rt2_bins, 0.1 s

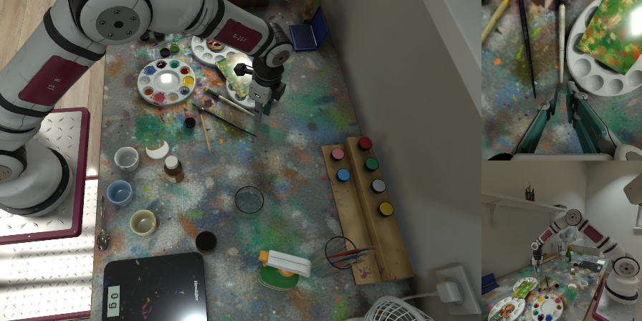R 896 157 39, 1 0 -100, 61 79 0, 16. Camera 734 -356 824, 10 43 -90, 99 -12 5

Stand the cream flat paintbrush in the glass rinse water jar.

0 128 127 126 128 128 128 222
